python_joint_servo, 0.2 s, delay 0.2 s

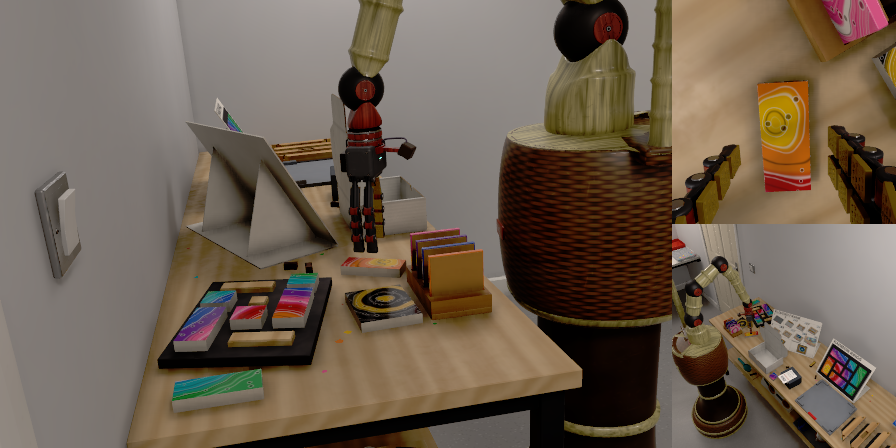R joints -11 15 38 108 0 18 29, 459 83 913, -1 0 -100, 32 95 0, 74. Torso joints 327. Base. Camera 451 1271 1307, 6 -95 -29, -100 -4 -8
arm.servo_j([-0.188, 0.268, 0.672, 1.882, 0.002, 0.322, 0.509])
arm.gripper.move(0.074)
torso.move(0.327)
base.move(0.000, 0.000, 0.000)

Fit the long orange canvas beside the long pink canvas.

arm.servo_j([-0.190, 0.314, 0.692, 1.852, 0.002, 0.286, 0.512])
